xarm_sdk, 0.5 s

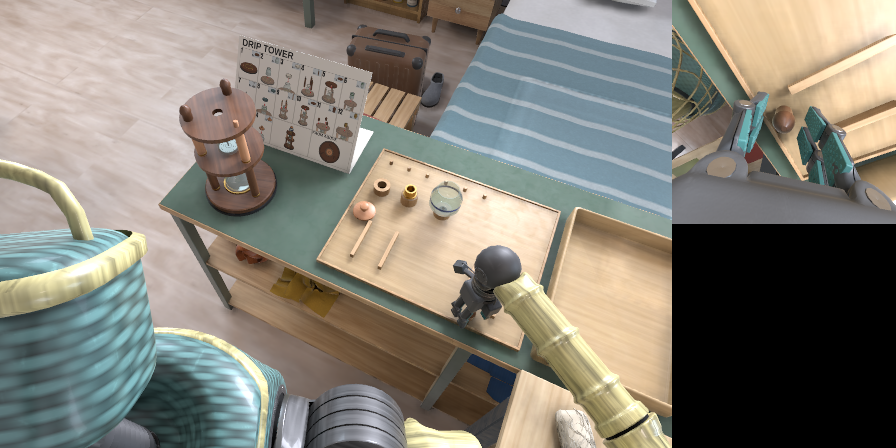R 421 -502 39, 0 0 -100, 37 -93 0, 51. Camera 0 -215 1065, 54 3 -84, 3 -100 -2
arm.set_servo_cartesian([420.9, -501.9, 39.3, 179.7, -0.2, 21.4])
arm.set_gripper_position(384)

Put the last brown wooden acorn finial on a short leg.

arm.set_servo_cartesian([420.9, -501.1, 39.3, 179.7, -0.2, 21.4])
arm.set_gripper_position(0)
